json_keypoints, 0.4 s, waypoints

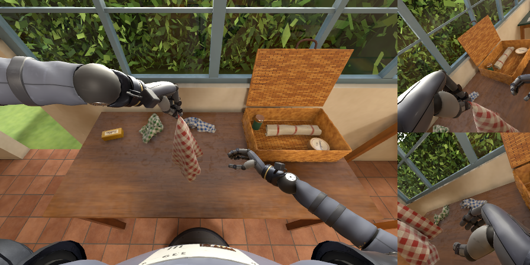R 433 -140 211, 8 93 -37, 100 -8 0, 35, tips 15 21 125, 21 72 125, 4 72 126, -12 72 121, -27 74 109. L 455 65 473, 7 -28 -96, -84 50 -20, 0, tips 13 -40 125, 21 -50 125, 4 -47 125, -12 -47 122, -27 -49 109. Base. Head 0 52. Camera 124 0 799, 62 0 -79, 0 -100 0
{"right": {"points": [423.8, -251.6, 255.4, 405.7, -138.0, 211.3, 461.0, -142.6, 211.6], "thumb": [15.1, 21.2, 124.5], "index": [20.8, 71.9, 125.4], "middle": [3.9, 71.5, 125.5], "ring": [-12.2, 72.2, 121.3], "little": [-27.4, 74.4, 108.9]}, "left": {"points": [446.8, 98.2, 587.4, 446.6, 69.6, 470.5, 463.5, 59.7, 474.6], "thumb": [13.5, -40.2, 124.9], "index": [21.4, -49.8, 125.4], "middle": [4.3, -47.2, 125.4], "ring": [-12.1, -46.7, 121.8], "little": [-27.4, -48.8, 109.1]}, "base": [0.0, 0.0, 0.000], "head": [0.001, 0.907]}

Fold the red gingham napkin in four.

{"right": {"points": [474.9, -221.3, 252.2, 433.2, -112.6, 212.0, 488.2, -105.6, 212.0], "thumb": [15.1, 21.0, 124.0], "index": [20.7, 72.4, 125.3], "middle": [3.9, 71.7, 125.6], "ring": [-12.2, 72.3, 121.3], "little": [-27.6, 73.7, 109.0]}, "left": {"points": [447.6, 98.2, 587.2, 447.1, 69.7, 470.2, 464.3, 59.6, 474.4], "thumb": [16.7, -60.7, 116.7], "index": [19.9, -38.9, 121.1], "middle": [4.7, -42.4, 123.1], "little": [-27.3, -48.6, 109.1]}}
